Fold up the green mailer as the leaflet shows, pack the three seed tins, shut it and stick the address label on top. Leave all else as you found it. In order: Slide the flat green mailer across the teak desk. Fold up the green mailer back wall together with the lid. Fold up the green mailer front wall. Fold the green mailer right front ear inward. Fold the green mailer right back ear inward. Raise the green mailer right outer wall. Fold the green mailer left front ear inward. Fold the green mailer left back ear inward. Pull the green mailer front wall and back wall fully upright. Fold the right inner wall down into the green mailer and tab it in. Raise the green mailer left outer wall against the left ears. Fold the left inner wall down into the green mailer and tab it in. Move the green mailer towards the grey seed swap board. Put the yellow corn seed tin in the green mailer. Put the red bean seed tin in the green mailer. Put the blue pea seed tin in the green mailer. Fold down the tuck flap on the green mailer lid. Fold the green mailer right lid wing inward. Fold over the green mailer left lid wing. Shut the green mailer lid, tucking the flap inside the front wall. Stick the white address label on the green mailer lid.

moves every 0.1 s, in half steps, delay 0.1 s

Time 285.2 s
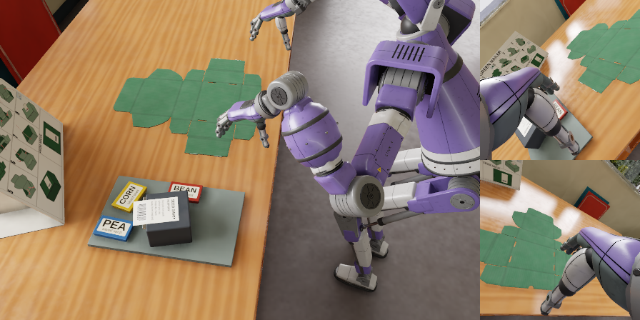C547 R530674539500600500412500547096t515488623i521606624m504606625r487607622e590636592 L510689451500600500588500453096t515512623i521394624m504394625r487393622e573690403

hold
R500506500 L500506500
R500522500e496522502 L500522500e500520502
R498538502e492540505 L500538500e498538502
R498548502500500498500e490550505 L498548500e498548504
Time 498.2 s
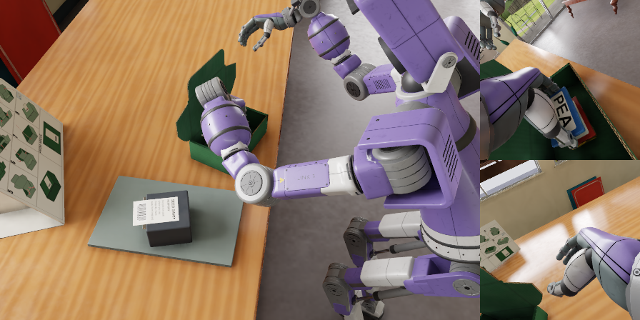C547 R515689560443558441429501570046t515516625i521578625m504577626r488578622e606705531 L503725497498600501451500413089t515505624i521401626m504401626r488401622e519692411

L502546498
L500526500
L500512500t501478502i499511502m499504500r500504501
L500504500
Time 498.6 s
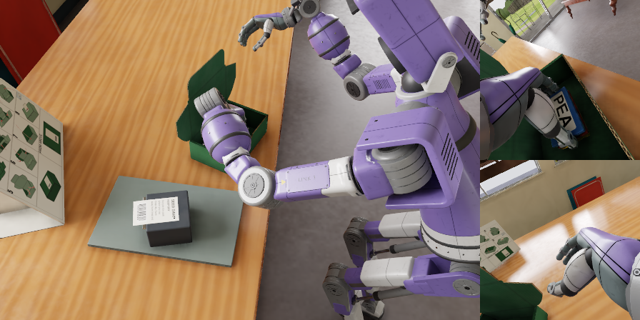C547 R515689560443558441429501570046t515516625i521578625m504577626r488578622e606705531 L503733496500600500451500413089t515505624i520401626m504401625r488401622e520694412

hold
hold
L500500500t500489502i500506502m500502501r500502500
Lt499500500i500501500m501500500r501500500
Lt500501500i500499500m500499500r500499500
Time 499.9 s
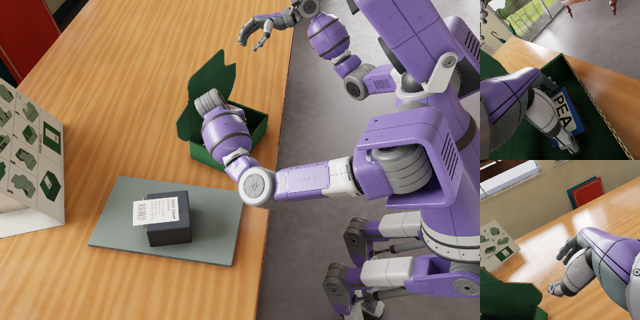C547 R515689560443558441429501570046t515516625i521578625m504577626r488578622e606705531 L503733496500600500451500413096t515512623i521395624m504394626r488393622e520694412

hold
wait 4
L500476500
L502434500500500502500
R502500498 L506414496506496506500
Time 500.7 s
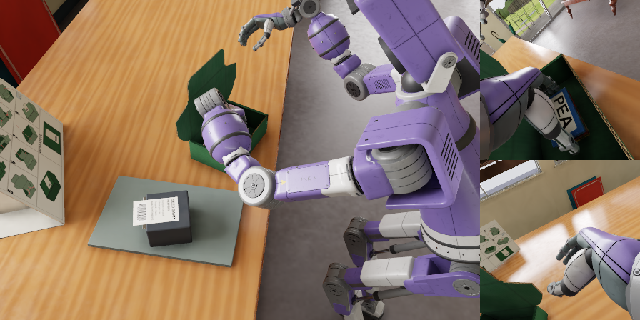C547 R515689560443558441429501570046t515516625i521578625m504577626r488578622e606705531 L503729496499600500451500413096t515512623i521395624m504394626r488393622e519692412

L511426491513488511500e487490461
L513450491517480511500
R502500500 L511472493519476507500
L509486493520474504500
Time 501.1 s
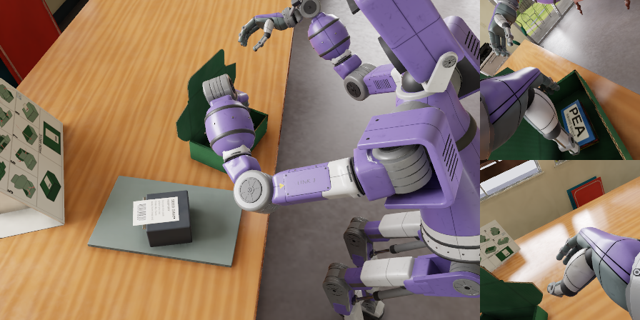C547 R515689560443558441429501570046t515516625i521578625m504577626r488578622e606705531 L505714495492599510461506408096t515512623i521395624m504394626r488393622e518693402

R502500500 L508490493522472504500
L508490495520470502500
R502500498 L508492495520470502500
L508494495520472502500
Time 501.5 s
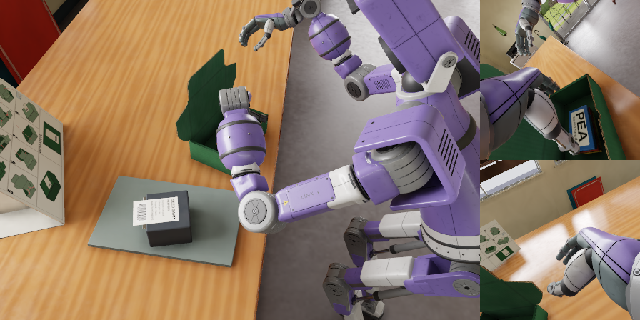C547 R516689560443558441429501570046t515516625i521578625m504577626r488578622e607706531 L507712495485596523481520404096t515512623i521395624m504394626r488393622e522699394

L508494495520472502500
R500500498 L506492498520470502500
R502500498 L508494497520470502500
L508494497520472502500
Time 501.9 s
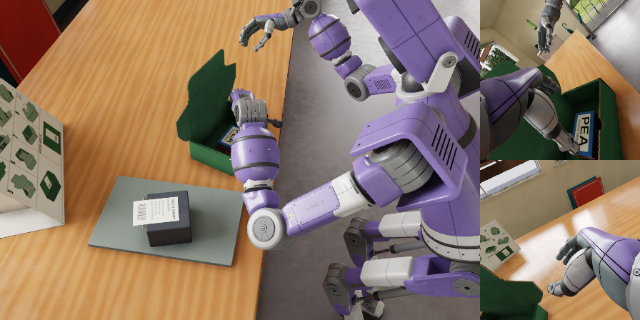C547 R516689559443558441429501570046t515516625i521578625m504577626r488578622e607706531 L508710494478592533502535406096t515512623i521395624m504394626r488393622e528707389

L510494497520472502500
R502500500 L508494497520470502500
L508494497520470504500
L508494497520470504500
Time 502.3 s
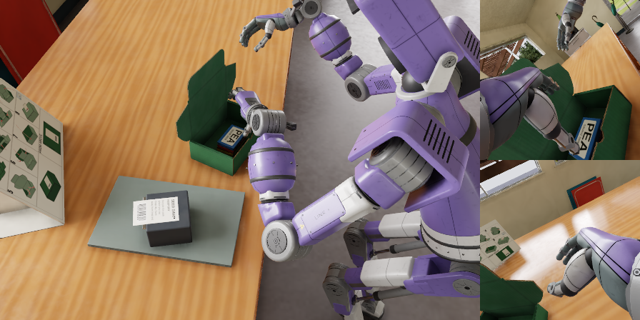C547 R516689559443558441429501570046t515516625i521578625m504577626r488578622e607706531 L510708494468585541522549416096t515512623i521395624m504394626r488393622e539716389

R502500498 L508494497520472502500
L508494497520470502500
L508494497518470505500
L508494497518470503500e566530523
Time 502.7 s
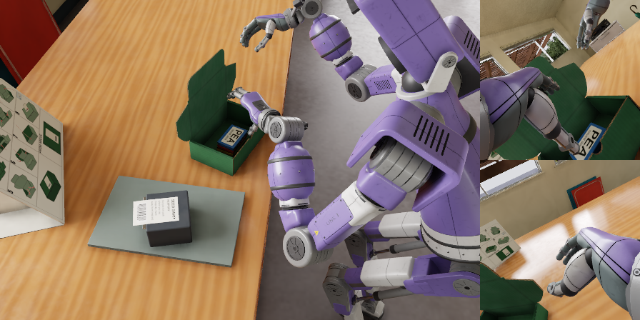C547 R517690559443558441429501570046t515516625i521578625m504577626r488578622e607706531 L511706493457578546538562431096t515512623i521395624m504394626r488393622e554725393

R502500498 L508494499520470502500e556522520
L508494499520470504500e550518518
L510494499518470505500e548514520
L506494500514478503500e533508517
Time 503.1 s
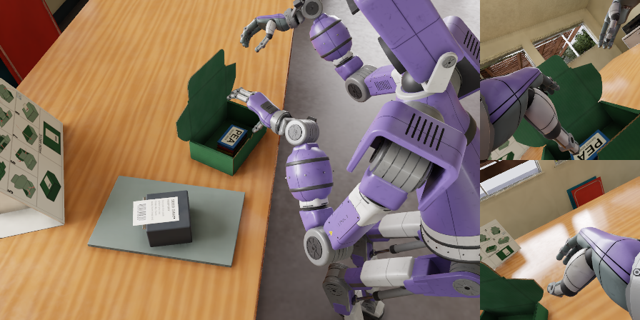C547 R517690559443558441429501570046t515516625i521578625m504577626r488578622e607707531 L512705493445570546550572452096t515512623i521395624m504394626r488393622e565729397

L502498500
R500500500
hold
L500500500500498500500
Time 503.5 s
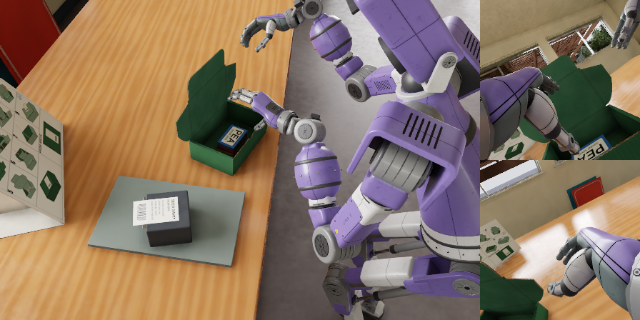C547 R517689559443558441429501570046t515516625i521578625m504577626r488578622e607706531 L513704493441567545553574459096t515512623i521395624m504394626r488393622e567730398

hold
L500502500500500500500
hold
L500500500
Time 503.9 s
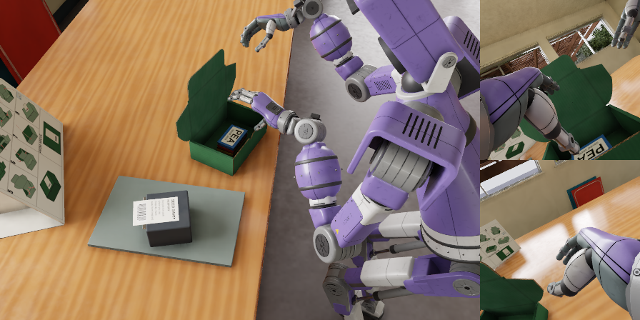C547 R517689559443558441429501570046t515516625i521578625m504577626r488578622e607706531 L513704493441567545553574459096t515512623i521395624m504394626r488393622e568730398

hold
hold
L502498500
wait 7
R467484487502492500500 L467522519e453488494
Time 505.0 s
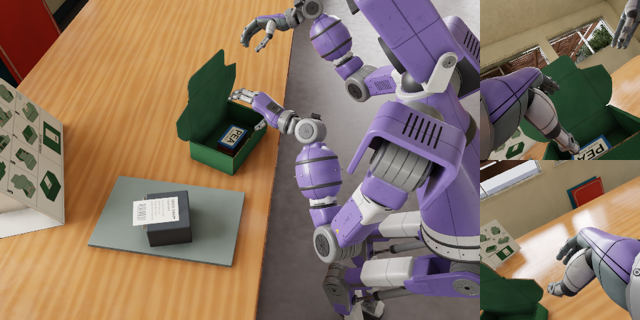C547 R517689559443558441429501570046t515516625i521578625m504577626r488578622e607706531 L513704493441567545553574459096t515512623i521395624m504394626r488393622e568730398

R432466475506482498500 L435542537e417476495
R417462470506478496500 L427552536e436478501
R419462470506480496500 L442552531e458484503
R425462466506482498500 L464542521e468486501
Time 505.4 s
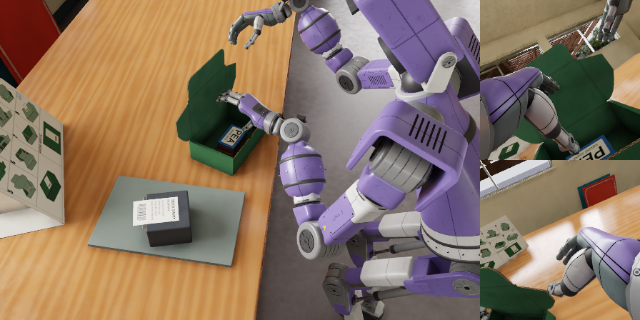C547 R503683554453561436420501560046t515516625i521578625m504577626r488578622e593694533 L501713500441567545553574459096t515512623i521395624m504394626r488393622e554725398

R426468458506482498500 L479534512e482492499
R433478443504486498500 L488526505
R444486430504492500500 L496520502
R458496423 L500518500
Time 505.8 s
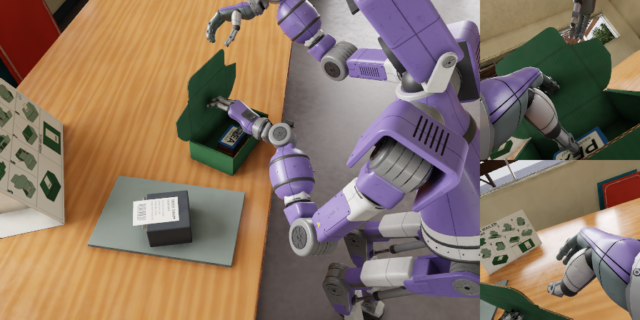C547 R488677543462564433413501550046t515516625i521578625m504577626r488578622e581685529 L496719502441567545553575460096t515511623i521395624m504394626r488393622e553724398

R468502426e488516477 L500524500
R480506453e499510492 Lt501504499
R493504485 Lt501507498
Lt501510498
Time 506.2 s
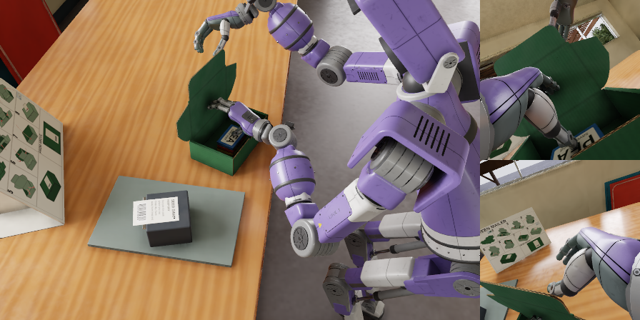C547 R483677530462565434413500549046t515516625i521578625m504577626r488578622e580687526 L497720502441567545554574459096t514505624i521395624m504394626r488393622e553725398

R498502502 Lt502511497
Lt502513496
hold
R496502502 Lt502513495
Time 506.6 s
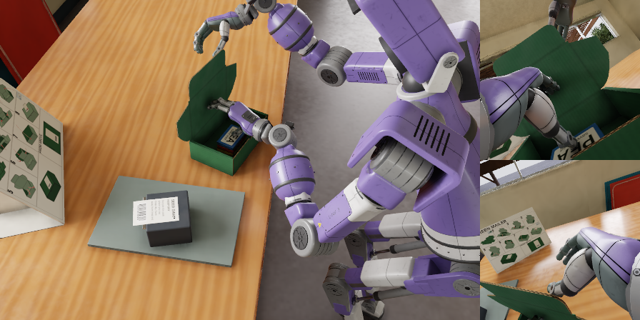C547 R483677530462564434413500549046t515516625i521578625m504577626r488578622e580687526 L497720502442567545554574459096t514506624i521395624m504394626r488393622e553724398

R496502504
Lt503512496
Lt504512497
Lt499512496
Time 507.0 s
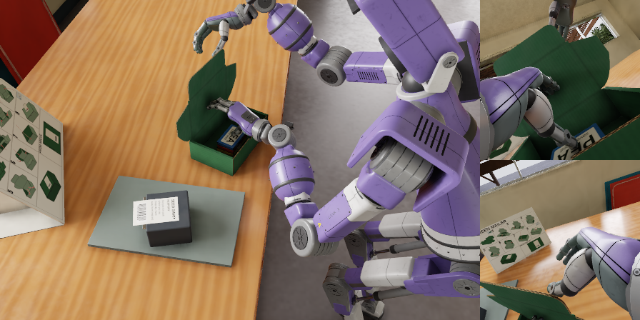C547 R482677530462564433413500549046t515516625i521578625m504577626r488578622e580687526 L497720502441567545553574459096t515506624i521395624m504394626r488393622e553724398

Lt504513496
Lt504514495
R504502498 Lt501514495
R515502491 Lt503515494
R527502486 Lt502516494
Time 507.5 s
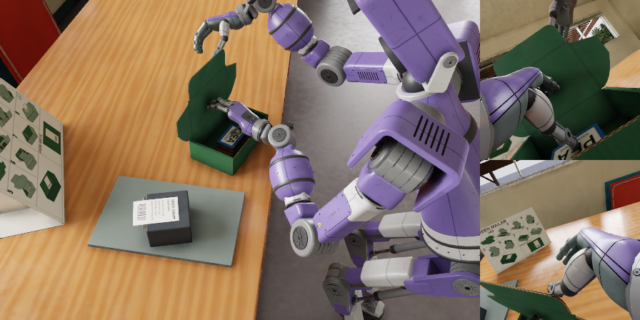C547 R483677530462564434413500549046t515516625i521578625m504577626r488578622e581689526 L497720502441567545553574459096t515506624i521395624m504394626r488394622e553724398

R531502484 Lt500517494
R531506484 Lt502518493r499499500
R529512484 Lt501519492m500498499
R525520486 Lt501520492r499497499
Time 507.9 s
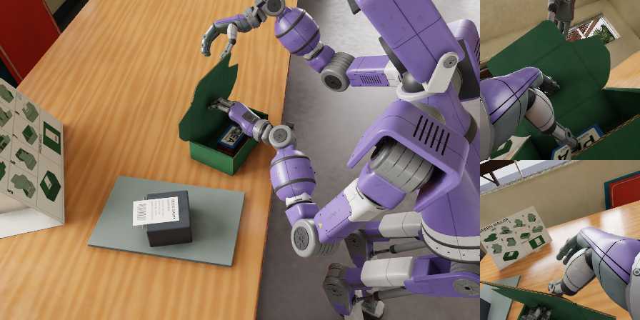C547 R490678526462564434413500550043t515519625i521578625m504577626r488578622e586695526 L497720502440566545552575460096t515506624i521395624m504396626r488396622e554725398

R523526486t499495500 Lt501521491m501496499r499496499
R519532488t498495499 Lt501520491r499494498
R513538491 Lt500521491m501495499r499492498
R509542493t496493500 Lt501521491i500499500m501494499
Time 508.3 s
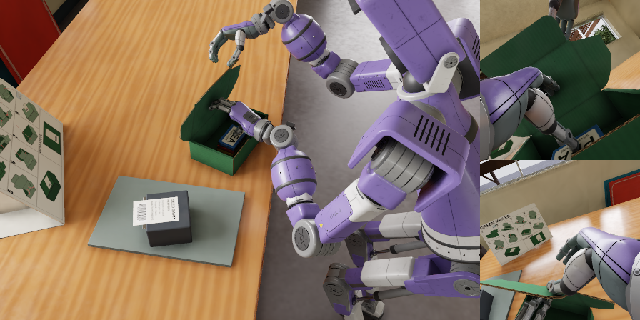C547 R495682523462564434413500550042t519520624i521578625m504577626r488578622e590700525 L498720502440566546553575460096t516508623i521395624m504397625r488398622e554725398

R506546496t494491500 L492522503t501522490r499490498
R500544498t491490501 Lt502523489m500492499
R496534498t488490501 Lt503524489r499488497
Rt486490501 Lt502524489m500492499
